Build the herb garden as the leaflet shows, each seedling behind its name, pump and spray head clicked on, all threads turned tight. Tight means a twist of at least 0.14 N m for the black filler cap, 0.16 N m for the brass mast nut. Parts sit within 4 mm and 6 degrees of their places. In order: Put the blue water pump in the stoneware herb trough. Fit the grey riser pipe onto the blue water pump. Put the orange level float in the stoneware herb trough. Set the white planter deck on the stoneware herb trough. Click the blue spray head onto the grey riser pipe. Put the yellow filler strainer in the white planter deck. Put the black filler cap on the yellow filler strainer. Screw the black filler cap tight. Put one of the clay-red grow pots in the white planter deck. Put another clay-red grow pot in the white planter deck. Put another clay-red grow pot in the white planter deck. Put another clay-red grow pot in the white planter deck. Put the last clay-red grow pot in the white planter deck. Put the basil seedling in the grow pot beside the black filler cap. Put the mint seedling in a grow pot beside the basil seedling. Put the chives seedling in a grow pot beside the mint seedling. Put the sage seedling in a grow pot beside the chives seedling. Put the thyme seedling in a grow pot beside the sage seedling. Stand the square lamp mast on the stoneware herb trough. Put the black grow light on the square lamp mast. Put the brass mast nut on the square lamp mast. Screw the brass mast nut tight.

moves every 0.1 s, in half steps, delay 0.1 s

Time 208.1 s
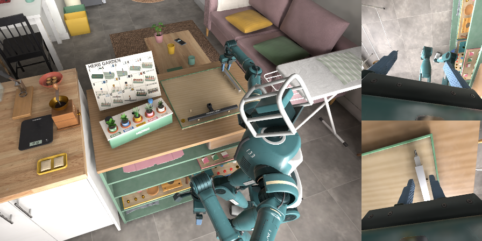C548 R578781624497599512595500533036e605732547 L514753353500600501503499600110e549716290

R499524503
R499530503
R498530501
R498520501
hold
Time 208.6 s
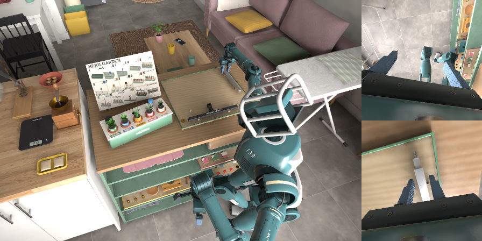C548 R577788624496599512595500533036e604733547 L514753353500600501503499600110e549716290

hold
R500500500500500500464
hold
hold
hold
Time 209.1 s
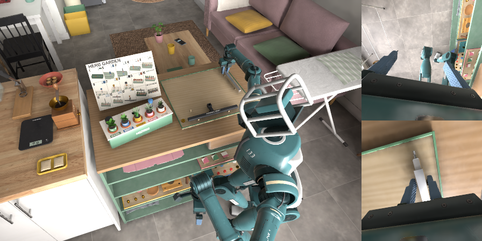C548 R577788625496599512595500533018e604733547 L514753353500600501503499600110e549716290

hold
hold
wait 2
R500480500
R497458497502498499500
R481436487504496501500
